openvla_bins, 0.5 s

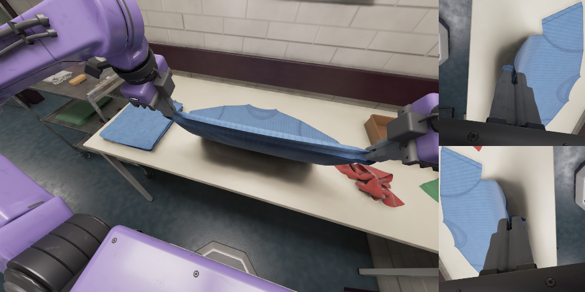R 313 15 311, 10 35 93, -28 91 -31, 4. L -129 -91 396, 9 35 93, 28 -91 31, 4. Base. Head 17 52. Camera 556, 0 -62 -78

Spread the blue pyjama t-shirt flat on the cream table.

127 126 125 130 129 127 0 128 126 125 130 129 128 0 128 128 128 128 128
